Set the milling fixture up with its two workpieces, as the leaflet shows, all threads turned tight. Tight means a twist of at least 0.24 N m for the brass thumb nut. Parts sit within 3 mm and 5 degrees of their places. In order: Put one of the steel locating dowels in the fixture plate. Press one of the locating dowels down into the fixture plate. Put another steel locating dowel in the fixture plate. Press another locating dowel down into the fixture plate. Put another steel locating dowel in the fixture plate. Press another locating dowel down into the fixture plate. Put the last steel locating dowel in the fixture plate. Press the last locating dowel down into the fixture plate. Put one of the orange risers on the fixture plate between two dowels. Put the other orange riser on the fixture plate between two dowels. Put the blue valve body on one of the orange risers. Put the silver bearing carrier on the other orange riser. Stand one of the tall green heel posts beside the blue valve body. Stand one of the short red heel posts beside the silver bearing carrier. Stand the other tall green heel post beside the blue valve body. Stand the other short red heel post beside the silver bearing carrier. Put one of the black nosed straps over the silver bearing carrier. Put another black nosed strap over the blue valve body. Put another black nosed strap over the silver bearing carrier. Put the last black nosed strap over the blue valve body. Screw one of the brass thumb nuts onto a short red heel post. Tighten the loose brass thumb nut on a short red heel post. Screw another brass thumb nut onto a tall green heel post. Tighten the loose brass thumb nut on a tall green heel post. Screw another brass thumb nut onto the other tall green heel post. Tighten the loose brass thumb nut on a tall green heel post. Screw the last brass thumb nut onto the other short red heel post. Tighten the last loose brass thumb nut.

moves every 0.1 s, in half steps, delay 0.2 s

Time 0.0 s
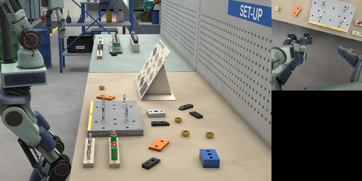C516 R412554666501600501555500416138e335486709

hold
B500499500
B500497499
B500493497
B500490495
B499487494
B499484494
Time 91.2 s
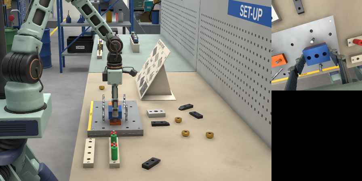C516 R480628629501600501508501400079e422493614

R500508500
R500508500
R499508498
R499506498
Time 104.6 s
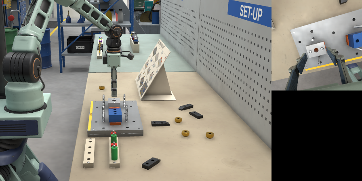C516 R476619675500600501508501400068e414504632

R505484404500480500500e498460445
R506490397500476500500
R506492397498476501500
R506494393498474501500
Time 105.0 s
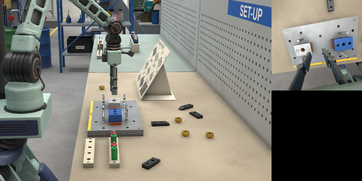C516 R477613656500600502520502402042e413495621

R504498394498474501500
R505498395497474499500
R507500395497476499500
R505502395498476501500e504484454
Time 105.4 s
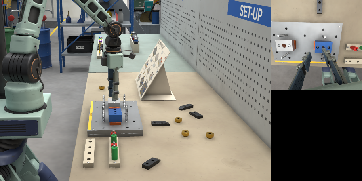C516 R478612633500600502539501408042e415487606

R506502393498474501500
R505504395498474501500
R507508399497476499500
R507512396497474499500
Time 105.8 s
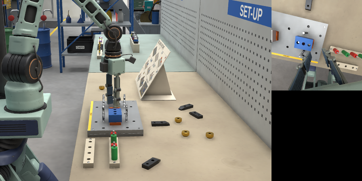C516 R479612610500600501555501417042e416483594

R507512399498476501500
R505514400498478501500
R505516409499482498500
R503522429497488499500
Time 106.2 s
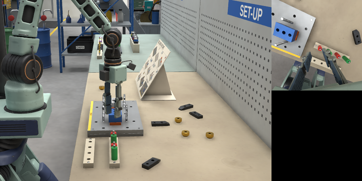C516 R480615587500600501570501428042e419482586

R503524452498494501500
R503516479
hold
hold
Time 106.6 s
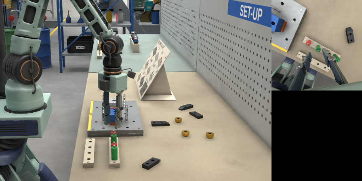C516 R481619573500600501575501434042e424483584

hold
R504518498e519508520
R507536497497500499500
R508548498
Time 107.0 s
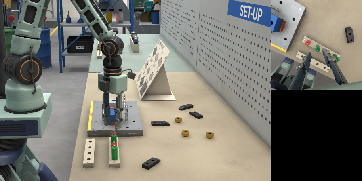C516 R481620573500600501575500434042e425483585

R502550499
R500542500
R500532500
R500516500
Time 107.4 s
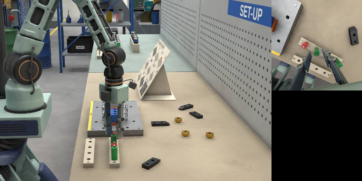C516 R482630572500600499575500434042e435487590

hold
R500500500
R500500500500498500468
hold
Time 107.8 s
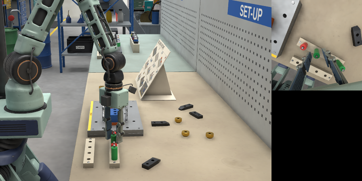C516 R482633572500600499575499434042e439489591

hold
hold
hold
hold
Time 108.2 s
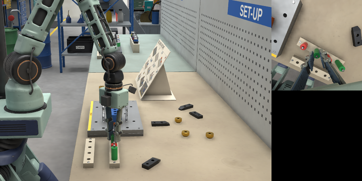C516 R482633572500600499576499435022e439489591

hold
hold
R500474500
R499446503502502499500
R495426513
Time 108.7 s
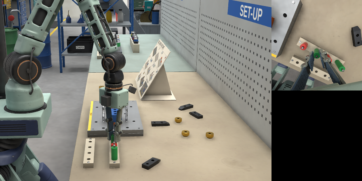C516 R482633572500600499576499435021e439489591

R493422523500504500500
R492434533498506501500
R488452544499508503500
R483468562501508502500
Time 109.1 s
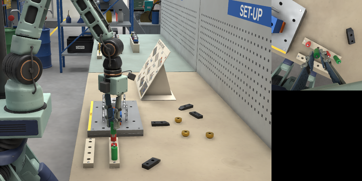C516 R481619575501600500575499433021e424483586

R477476580500510500500
R470478590500512500500
R467478592500512500500
R461476594503512501500
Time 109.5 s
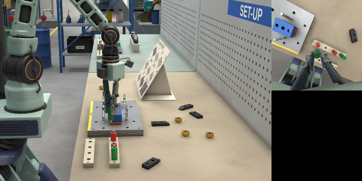C516 R478611588500600499570499429021e414480580

R459476593503512501500
R454478589503512501500
R456480579501510502500
R463484565501508502500
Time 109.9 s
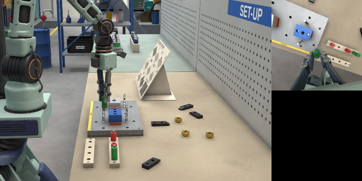C516 R469606609500600499564499423021e410479577

R473496549503506501500
R483522533503506501500
R489546519500506500500
R495570512500504500500e509514573
